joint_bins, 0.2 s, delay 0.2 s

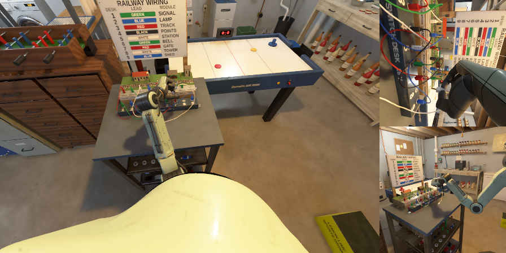R joints -34 23 113 -38 -77 -34, 681 204 145, 57 -59 -57, 78 61 14, 0, tips 22 42 129, 24 67 132, 8 54 75, -14 52 67. Torso joints 548. Base. Camera 101 15 668, 57 12 -81, 20 -98 0

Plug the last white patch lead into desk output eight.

133 122 115 127 146 137 1 128 128 128 128 128 128 128 128 128 128 128 128 128 128 128 128
